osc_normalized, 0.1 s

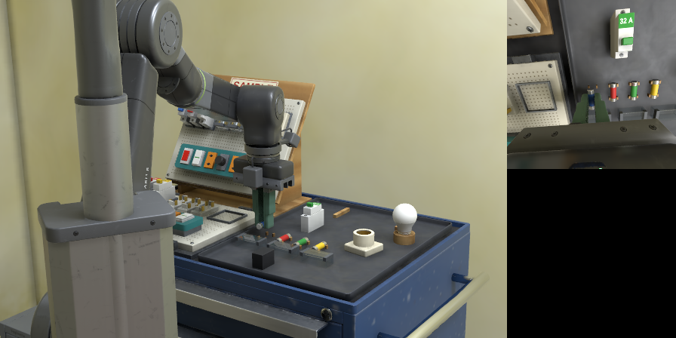R 398 -396 39, 0 0 -100, -84 -54 0, 10. Base. Camera -986 140 547, 90 -34 -26, -36 -93 -2

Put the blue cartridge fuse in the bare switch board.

[0.092, 0.051, 0.036, 0.000, 0.000, 0.000, 1.00, 0.000, 0.000, 0.000]
